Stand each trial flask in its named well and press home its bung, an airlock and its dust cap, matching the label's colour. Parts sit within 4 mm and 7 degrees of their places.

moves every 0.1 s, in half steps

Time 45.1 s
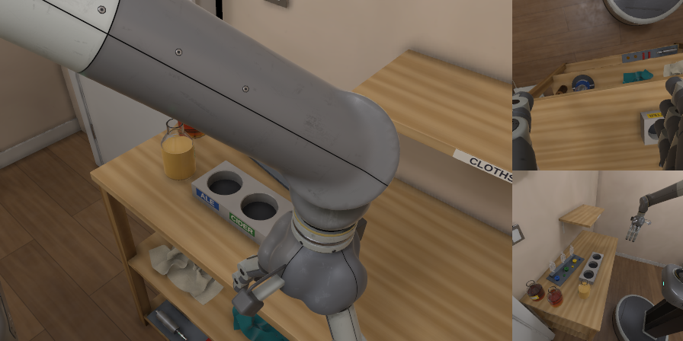C542 R516620311500600500441500581152t500408676i530590678m500590678r470590678e427509310

hold
Ri500503499r500503499
Ri500513494r500513494
Ri500520490r500520490
Ri500528482r500528482
Ri500522485r500522485
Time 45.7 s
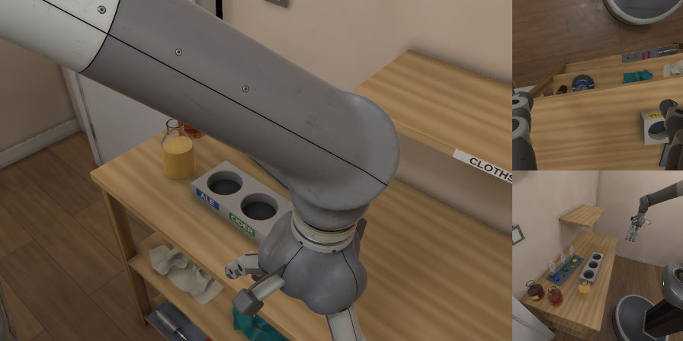C542 R516620311500600500441500581152t500408676i530609669m500590678r470609669e427509310

Ri500515489r500515489
Ri500507494r500507494
hold
Ri500502498r500502498
Ri500503497r500503497 B500500503
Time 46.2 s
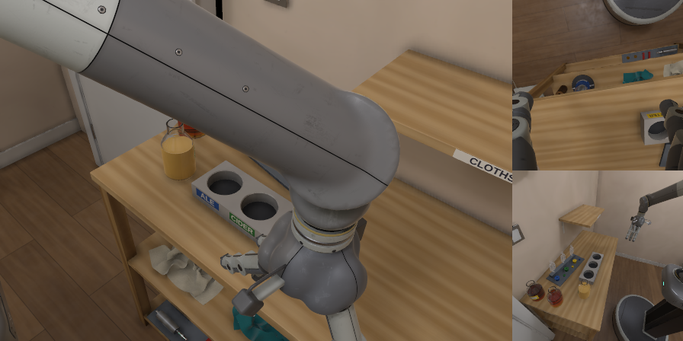C542 R516620311500600500441500581152t500407676i530621660m500590678r470621660e427509310

B500500511
Ri500504496r500504496 B500500523
R500500503 B500500535
Ri500503497r500503497 B500500545
B500500554
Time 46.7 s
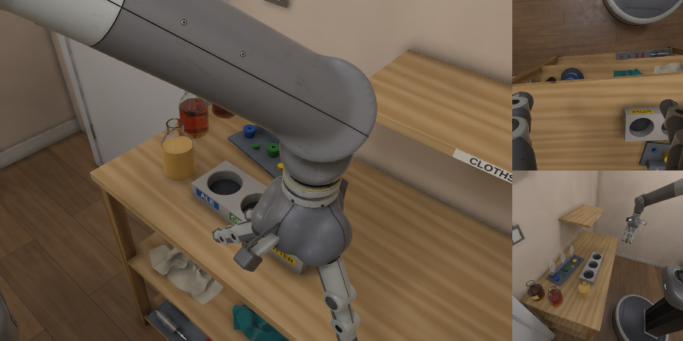C542 R514620328500600500432500573152t500407676i530621660m500590678r470621660e426509315

R499500501 B500500561
B500500568
Ri500503497r500503497 B500500573
B500500576
B500500577
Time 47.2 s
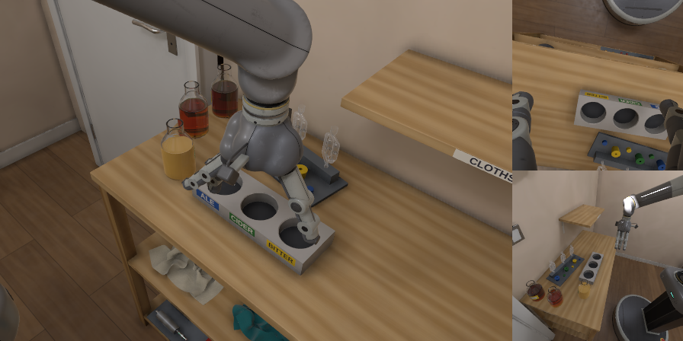C542 R503621359500600500416500555152t500407676i530619662m500590678r470619662e420509326

Ri500503497r500503497 B500500577
B500500576
Ri500506495r500506494 B500500572
Ri500507494r500507494 B500500567
Ri500508493 B500500560
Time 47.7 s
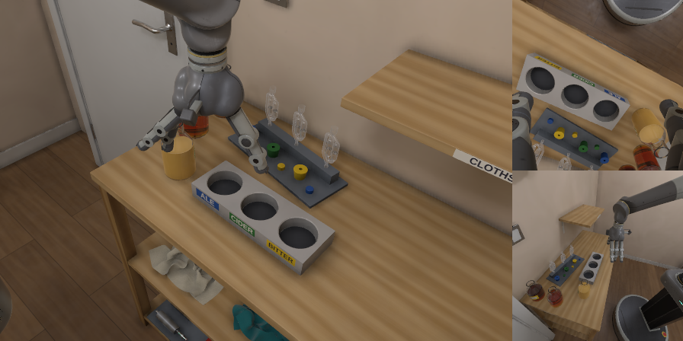C542 R480621394500600500404500527152t500407676i530623659m500590678r470621661e411509337

Ri500503497r500503497 B500500552
Rr500503497 B500500543
B500500533
R501500499r500505496 B500500521
B500500510
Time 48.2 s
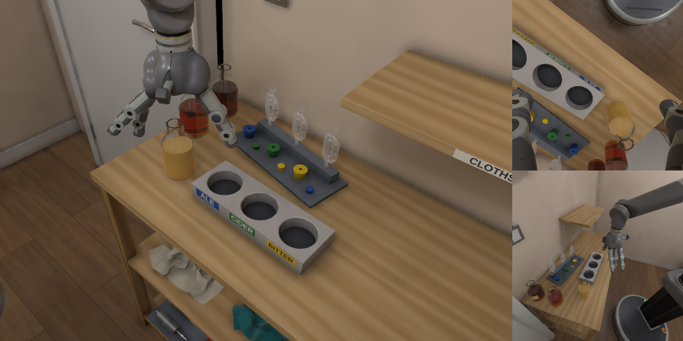C542 R467621406500600500401500514152t500407676i530624657m500590678r470623659e405509341

R503500497r500503497 B505500500
B518500491
B533499483
B545499477
B553499475
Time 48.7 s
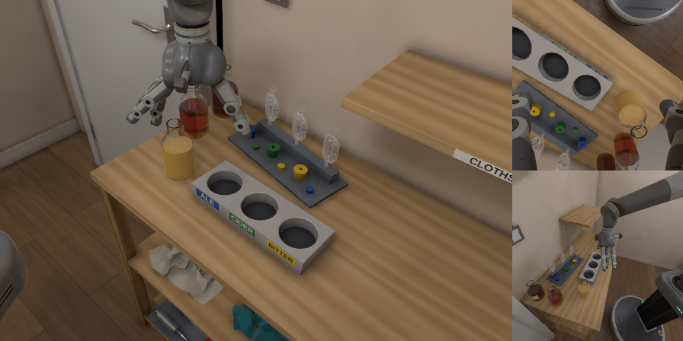C542 R475621417500600500402500519152t500407676i530624657m500590678r470625657e409509352

B556499473
B553499473
B546499477
R500498497 B534499483
B520500491
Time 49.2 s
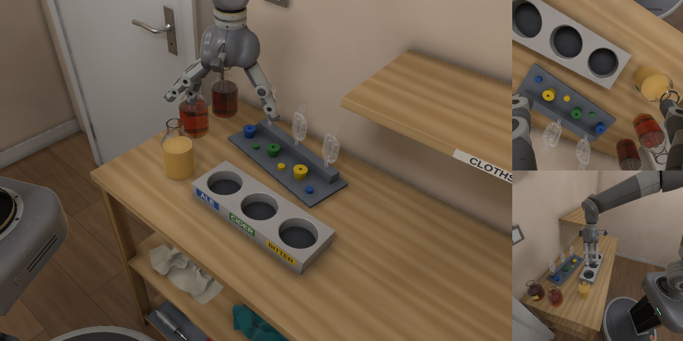C542 R489621433500600500404500528152t500407676i530624657m500590678r470625657e419509376

hold
hold
hold
hold
hold
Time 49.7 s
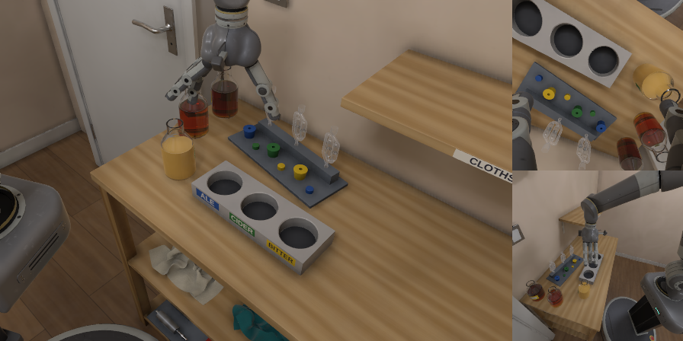C542 R489621433500600500404500528152t500407676i530624657m500590678r470625657e419509377

hold
R498500520503496500500t500503500m500497500
R498500545503492500500t500512500m500489500
R496500571504488501500m500488500
R495498586507484501500t500510499m500489499
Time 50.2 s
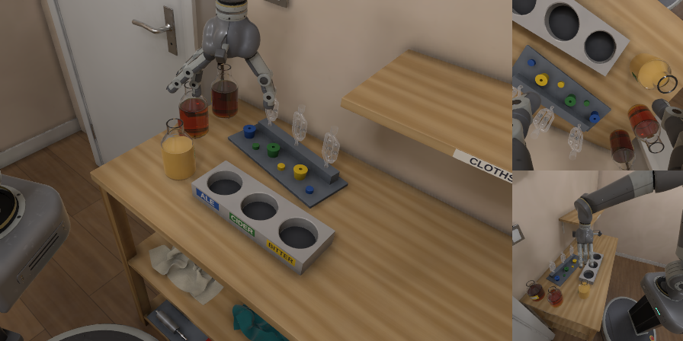C542 R488620444499600503402498521137t500418676i530624657m500579679r470625657e421511380

R494496596508482500500t500508499m500490499
R493496601508484500500t500507500m500489500
R491496602508482500500t500507500m500488500
R493498601508482500500t500507500m500488500
R491500599508482500500t500507500m500488500
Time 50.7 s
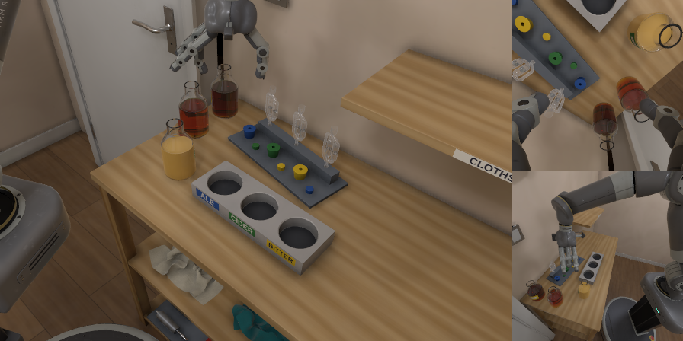C542 R486619472498600509400497504110t500428676i530624657m500562678r470625657e428518392

R490502598508484500500t500508500m500488500
R489506599508484500500t500508499m500488500
R489510599508484500500t500509500m500488500
R489516599507484501500t500509500m500488500
R488520597507486501500t500510500m500495500
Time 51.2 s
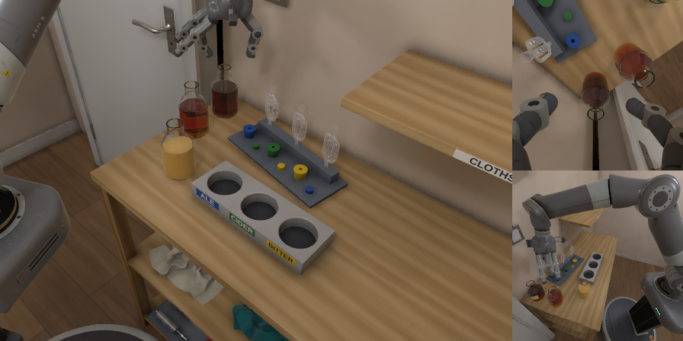C542 R483622497495599514401497489084t500438676i530624657m500546678r470625657e434530406

R487526595508488500500t500510500m500495500
R488532594508488500500t500510500m500496500
R488542585506488500500t500509500
R491550571506490500500t500511500
R494548547t500504500i500499501m500492499r500499501
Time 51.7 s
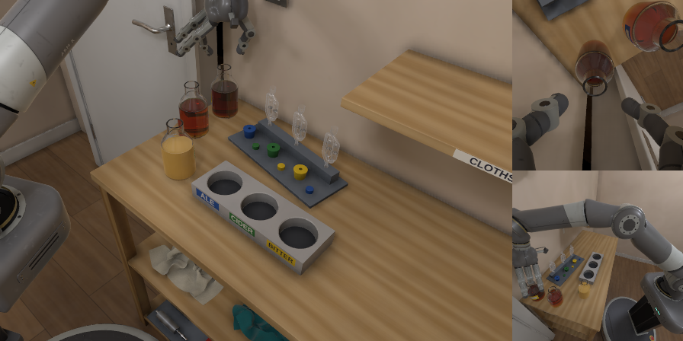C542 R479633522492598518403496478064t500453676i530624657m500540678r470625657e438549422

R499538521504498498500t500517497i500495504m500472493r500494505
R500520506t500505500i500501500m500501500r500500501
R500506500t500503500r500501499
hold
hold
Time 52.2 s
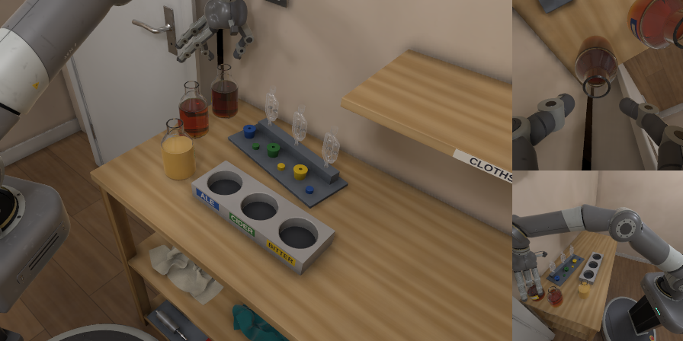C542 R479637524493598519403497477056t500459676i530624657m500538678r470624657e439552424

R501516499
R501534499
R500544500500498500500
R500542500
R500536500
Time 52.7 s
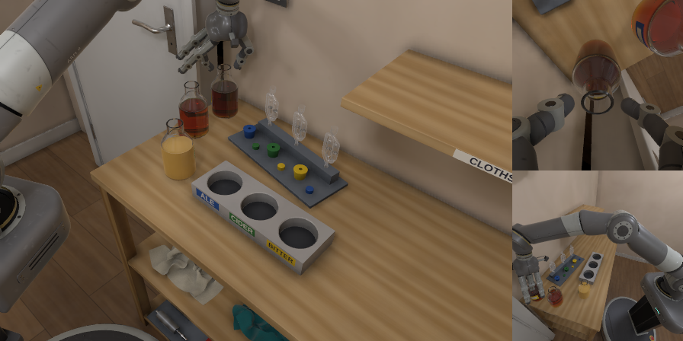C542 R479646524492598519403497476057t500459676i530624657m500539678r470624657e440554425

R500530500
R500518500
hold
hold
hold
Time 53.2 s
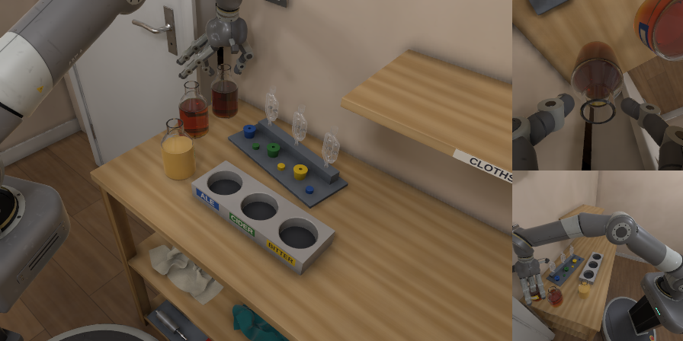C542 R479649524493598520403497476057t500459676i530624657m500539678r470624657e441556426

hold
Rt500505500m500495500
hold
Rt500505500
Rt500505500m500495500
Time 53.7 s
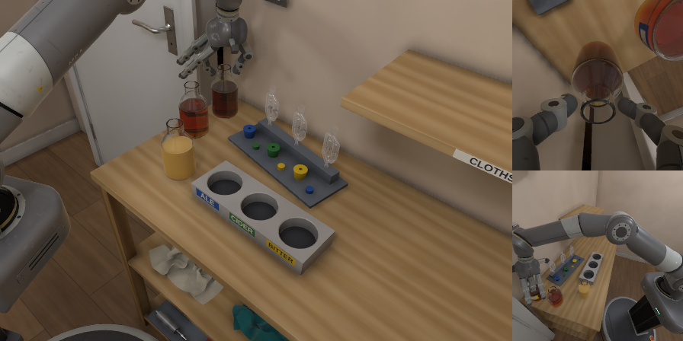C542 R479649524493598520403497476049t500463676i530624657m500535678r470624657e441556425

Rt500505500m500495500
Rt500505500m500495500
Rt500505500m500495500
Rt500505500m500495500
Rt500501500m500499500
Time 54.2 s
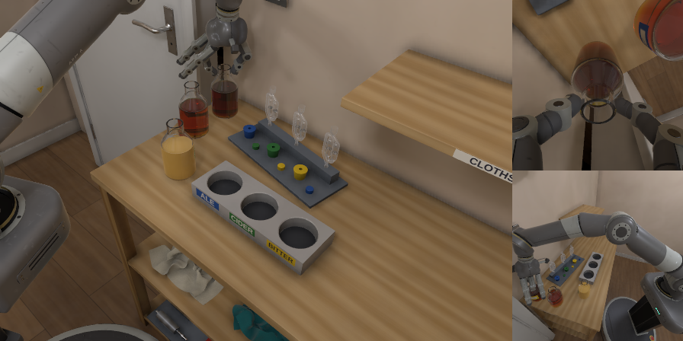C542 R479649524493598520403497476038t500469676i530624657m500530678r470624657e441556425

Rt500509498i500497503m500486496r500497503
Rt500518494i500493506m500472490r500493506
Rt500525491m500463484
R500490500t500524491i500492506r500492506
R500474500t500525491i500492506m500463484r500492506
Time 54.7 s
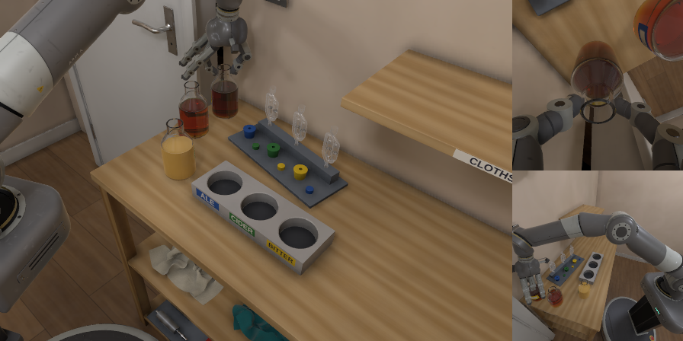C542 R479649524492598519403497476034t500470676i530616664m500528678r470616664e441555425

R504454490i500492506r500492506
R508440471501502499500i500492505r500492505
R514432447500504500500i500492505r500492505
R519430427500506500500i500492505r500492505
R523436417500508500500i500492505r500492505
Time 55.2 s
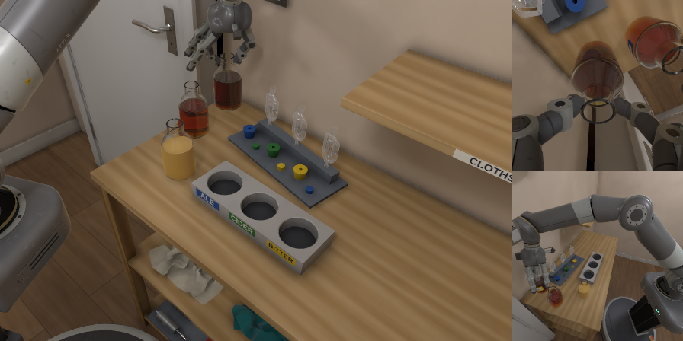C542 R483634511494598520402498480034t500471676i530604672m500528678r470604672e440542416

R525440413499510501500i500492504r500493504
R526444412499510501500
R529448409499512501500e481444441
R529452406499514501500i500496502r500498501
R527456407499514501500
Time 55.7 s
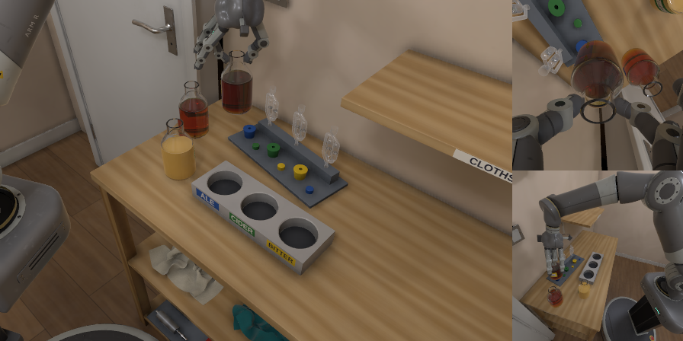C542 R490620487496598521400497491034t500471676i530596676m500528678r470598675e436526399

R529460406499516501500
R530462404500518500500
R531466403500520500500
R531470403499520501500
R533474402499520501500
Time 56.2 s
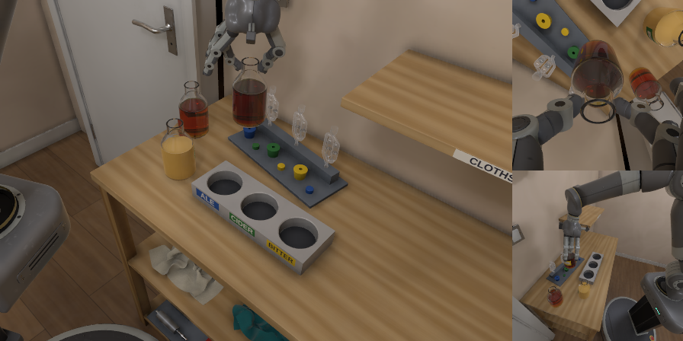C542 R499612461499598522400497509034t500471676i530594677m500528678r470598676e430516383

R533478402497522500500
R533482402497524500500
R534488403499524501500
R536496401500524500500
R537502400500526500500
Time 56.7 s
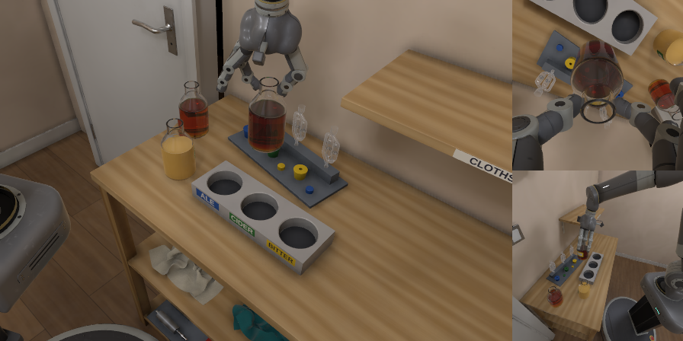C542 R508610436504598521404497529034t500471676i530594677m500528678r470598676e426511373

R534506403499526501500
R536514404499524501500
R537524408500524500500
R536534410499524499500
R536542416499522499500
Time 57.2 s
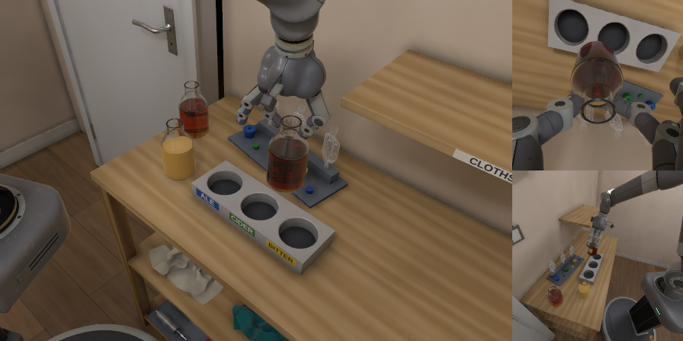C542 R519618408509598520415497553034t500471676i530594677m500528678r470598676e427510367

R535550423500522500500
R531554433500520500500
R524554448500516500500
R516544466499510499500
R509534479499506499500
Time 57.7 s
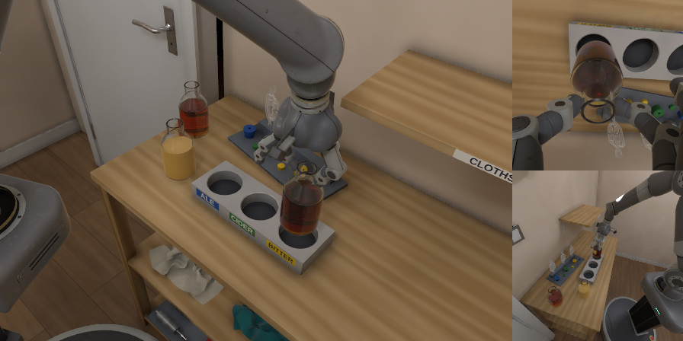C542 R527632394511598518424496564034t500471676i530594677m500528678r470598676e435514366

R504520490500504500500
hold
R500496500
hold
hold
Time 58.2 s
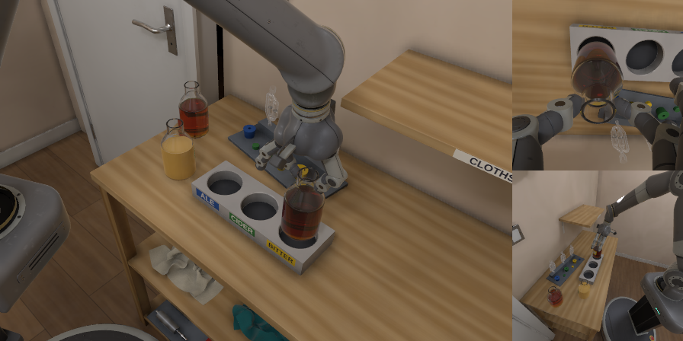C542 R527635393511598518425496566034t500471676i530594677m500528678r470598676e437515366

hold
R499510499
R499526499
R497536500500502500500
R499536499
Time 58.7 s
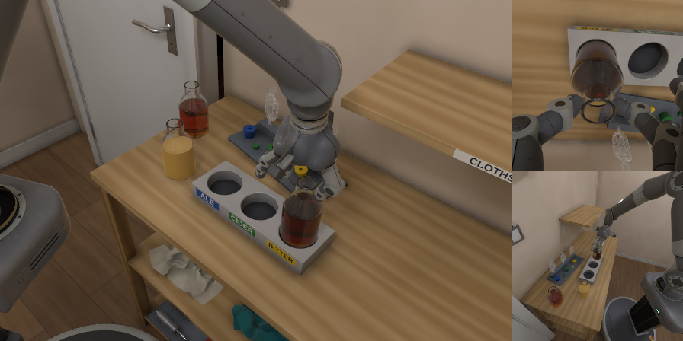C542 R527642393511598518425496566034t500471676i530594677m500528678r470598676e440516367

R499528499
R499520499
hold
hold
hold
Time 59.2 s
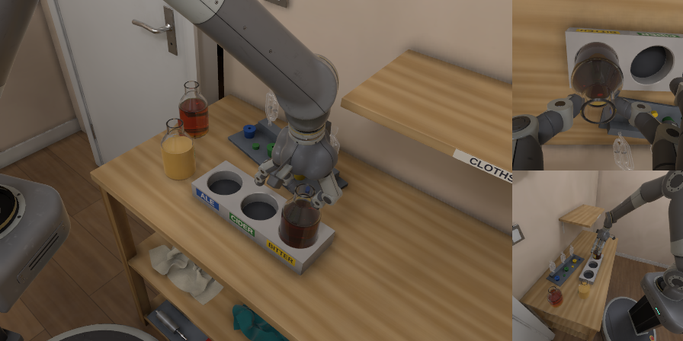C542 R527646393511598518425496566034t500471676i530594677m500528678r470598676e442518367

R500496500
R500500500t500519493m500471489
Rt500506498m500490497
Rt500499500m500501500
Rt500498500m500502500
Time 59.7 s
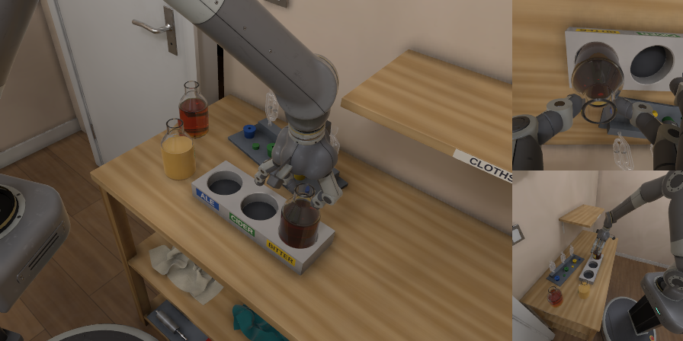C542 R527646393511598518425496566038t500470676i530594677m500531678r470598676e442518367

Rt500496500m500502500
Rt500495500m500502500
Rt500493500i500515492m500505500r500513492
Ri500522487m500505500r500516490
Rt500496500i500523486r500516490
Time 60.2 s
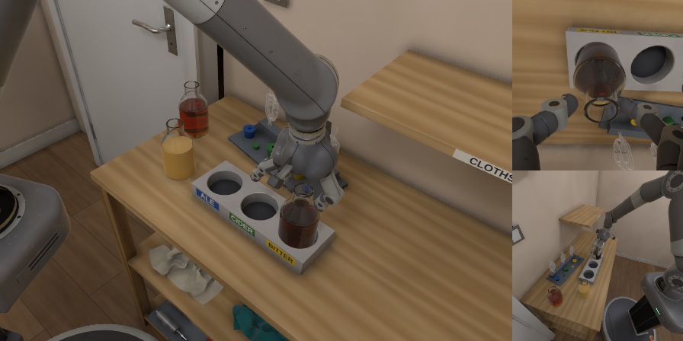C542 R527646393511598518425496566051t500463676i530610668m500537678r470609669e442518367

Ri500516489m500501500r500516489
R499498501i500510492m500499500r500512491
R500482500r500509493
R497462500i500503497
R480442503500502500500i500504496
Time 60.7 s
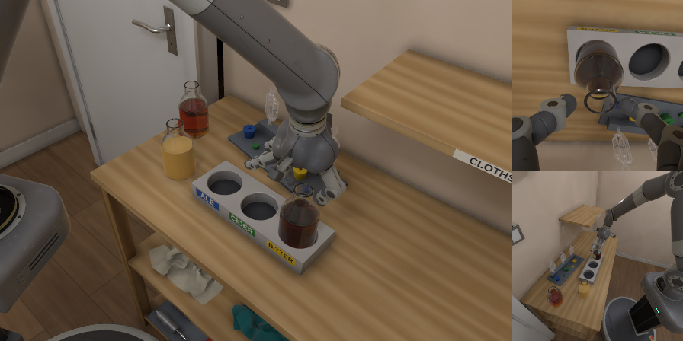C542 R527640393511598518425497567052t500462676i530621660m500537678r470623658e440516367

R463432509497506500500r500501499
R444446533496508502500
R438470560497508503500i500505496r500502498
R457504580497506503500
R484530592497506503500i500503497
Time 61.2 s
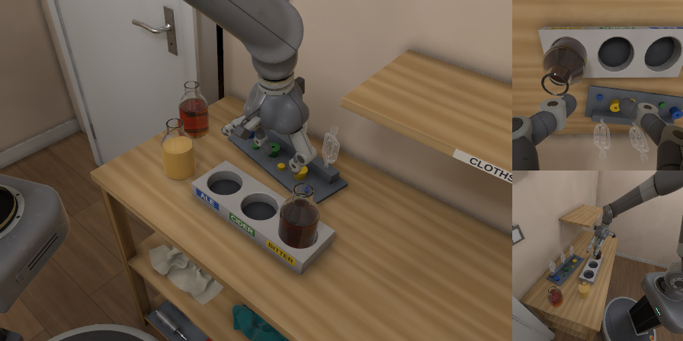C542 R514631404512598515430498571052t500462676i530624658m500537678r470623659e427510369

R508548596497508503500
R524554591496506502500
R532558585499506501500
R536562581499506501500
R543564577500504500500
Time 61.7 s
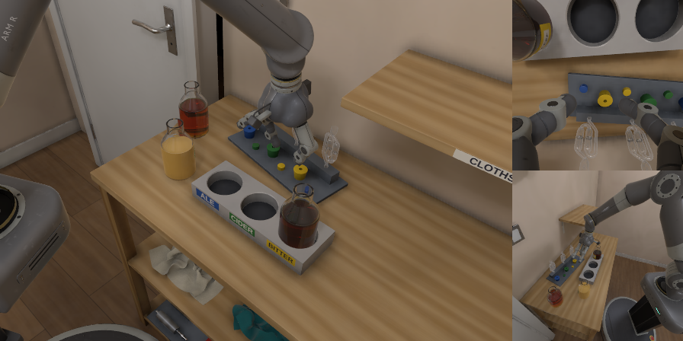C542 R521648431510599511435498576052t500462676i530625657m500537678r470623659e441522385

R546564574500504500500e548564562
R546564568500504500500
R544562561
R535552544500502497500
R522540526
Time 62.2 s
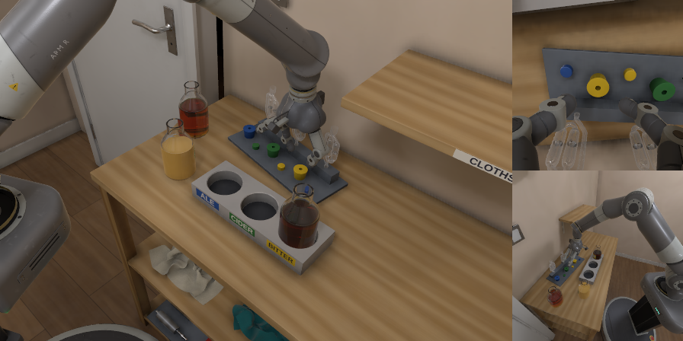C542 R531663446510599509437499578052t500462676i530625657m500537678r470623659e453540400

R510520512
hold
hold
hold
R501516499
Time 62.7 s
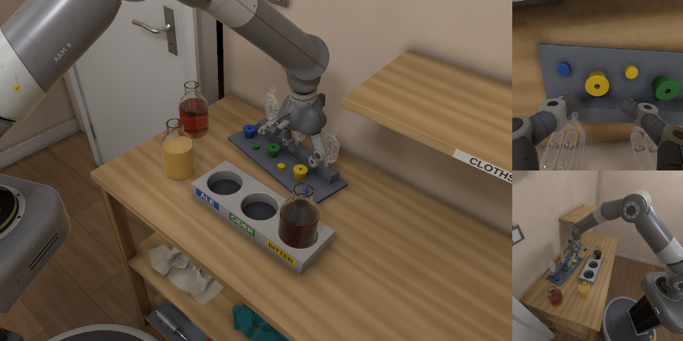C542 R533666448511599510437499578052t500462676i530625657m500537678r470623659e454542401

R500532497
R500538497
R500534500
R500532500
R500528500
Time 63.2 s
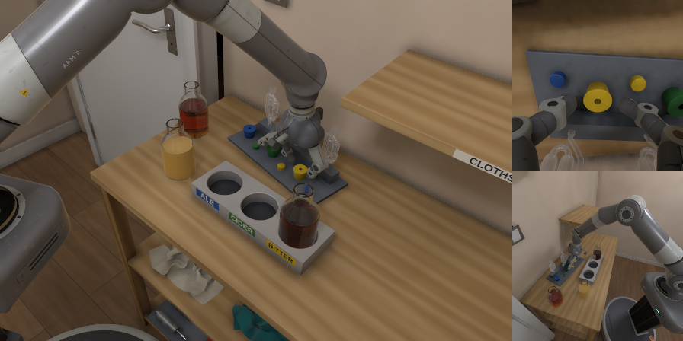C542 R533676447510599510437499578052t500462676i530625657m500537678r470623659e457546402

R500516500
hold
hold
Rt500504500m500496500r500502498
Rt500505500m500495500
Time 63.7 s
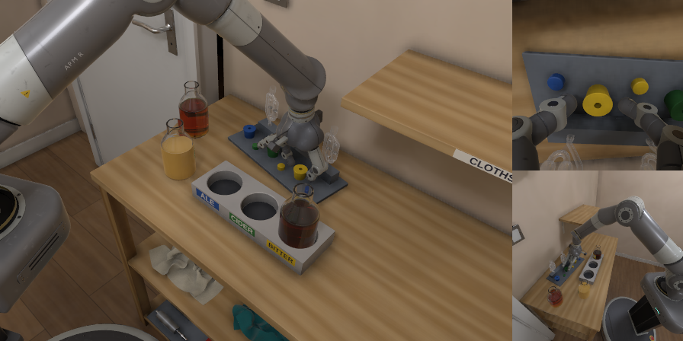C542 R533677447511599510437499578049t500463676i530625657m500535678r470622659e458547403

Rm500495500
Rt500505500m500495500
Rt500505500m500495500
Rt500505500m500495500
Rt500505500m500495500
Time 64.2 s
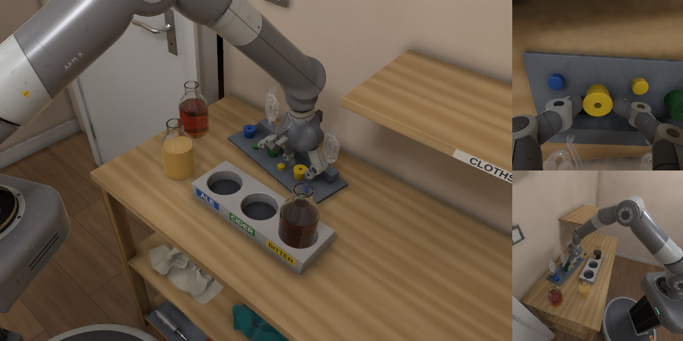C542 R533677447511599510437499578036t500469676i530625657m500529678r470622660e458547403

Rt500505500m500495500
Rt500502499i500499501m500495498
Rt500507498i500494505m500487496r500499500
Rt500512496i500493506m500479492r500495504
Rt500514495i500493506m500479492r500492506
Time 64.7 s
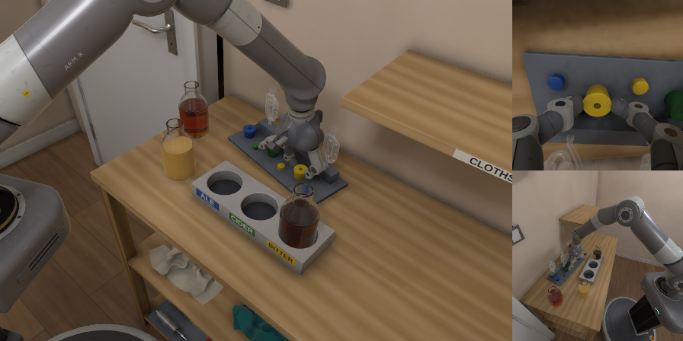C542 R533677447511599510437499578030t500471676i530620661m500525677r470616664e458547403

R500496500t500515495i500492506m500479492r500494505
R500478500i500492506m500480493r500496503
R496458496i500492506r500498501
R483438481t500513496i500492505
R468424464499502501500i500492505r500498501
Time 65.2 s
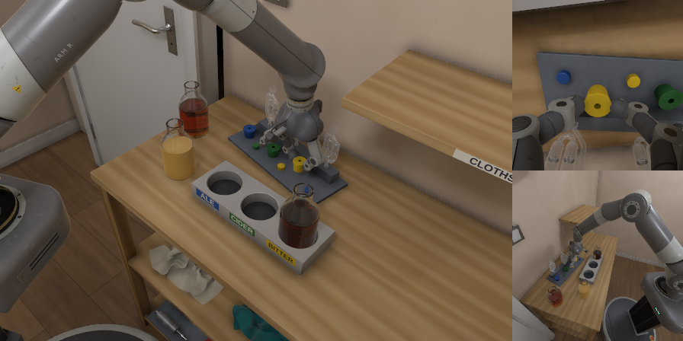C542 R531669446511599510437499578028t500473675i530610669m500524677r470608670e454541400

R456422447i500492505r500496503
R447426436501504501500i500492504r500494503
R447430431501506501500r500496502
R451432426499508501500i500496502r500499500
R455434422499510501500i500496502r500497501
